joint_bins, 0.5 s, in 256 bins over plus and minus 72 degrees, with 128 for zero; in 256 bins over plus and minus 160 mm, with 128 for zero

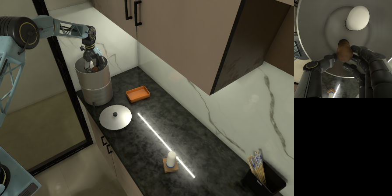R joints -23 54 -8 68 7 58 19, 863 274 302, 1 0 -100, 100 -7 2, 37, tips 0 -27 176, 30 31 179, 0 33 179, -30 10 174. Torso joints 695. Camera 160 -621 1141, 58 39 -72, 56 -83 1

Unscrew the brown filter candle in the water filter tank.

139 131 148 122 110 131 49 37 128 128 128 128 128 128 128 128 128 128 128 128 128
